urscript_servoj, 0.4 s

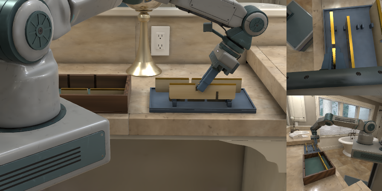R joints 159 -79 123 61 -110 -101 -168, 634 51 71, -40 39 -83, 69 72 1, 5. Torso joints 564. Base. Camera -275 -705 463, 63 70 -34, 74 -67 0
servoj([2.7730, -1.3746, 2.1531, 1.0682, -1.9273, -1.7600, -2.9387])
rq_move(243)
set_torso([0.564])
set_base([0.000, 0.000, 0.0000])

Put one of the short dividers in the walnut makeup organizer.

servoj([2.6361, -1.2232, 2.1171, 1.3203, -1.9081, -1.7369, -2.8565])
rq_move(255)
